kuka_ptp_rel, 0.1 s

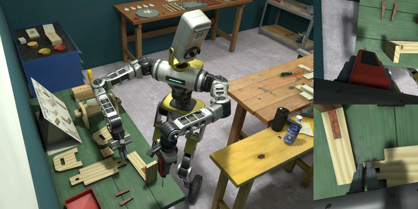R joints 77 36 -86 91 82 -68 -8, 510 -105 888, 15 27 -95, 88 -47 0, 7. L joints 107 20 -106 52 110 -88 -10, 597 161 1055, 6 -6 -100, -65 -76 1, 42. Torso joints 410. Base. Camera 1275 452 1988, -70 -34 -63, -45 90 1

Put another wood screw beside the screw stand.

R: PTP_REL {A1 -0.59, A2 3.37, A3 0.69, A4 0.57, A5 1.08, A6 0.07, A7 -3.32}
R: GRIP(4.2)
L: GRIP(31.8)
